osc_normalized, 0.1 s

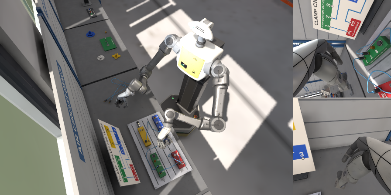R 722 -172 179, 40 36 -84, 67 -74 0, 15, tips 16 29 122, 18 73 124, 7 47 80, -11 44 71. L 707 312 239, 11 70 -71, -99 15 0, 14, tips 16 -29 122, 18 -72 123, 7 -47 81, -11 -44 71. Base. Camera 1054 471 1406, -38 -39 -84, -73 69 0

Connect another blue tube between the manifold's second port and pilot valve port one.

[0.000, -0.002, 0.000, 0.000, 0.000, 0.000, 0.71, 0.000, 0.000, 0.000, 0.000, 0.000, 0.000, 0.000, 0.000, 0.000, 0.000, 0.000, 0.000, 0.000, -0.002, 0.001, 0.000, 0.000, 0.000, 0.72, 0.000, 0.000, 0.000, 0.000, 0.000, 0.000, 0.000, 0.000, 0.000, 0.000, 0.000, 0.000, -0.012, -0.039, -0.084]
